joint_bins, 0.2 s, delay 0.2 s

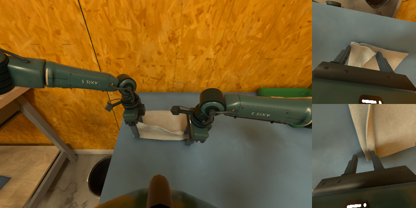R joints 83 44 -92 120 -103 77 -11, 401 -118 827, 13 13 -98, 99 -5 12, 39. L joints 103 27 -119 95 -70 62 -33, 453 86 820, -9 -14 -99, 100 -5 -8, 75. Torso joints 309. Base. Camera 114 2 1246, 76 2 -65, 2 -100 0

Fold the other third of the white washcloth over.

131 125 131 119 137 132 121 124 129 128 128 130 127 127 129 174 128 128 128 128
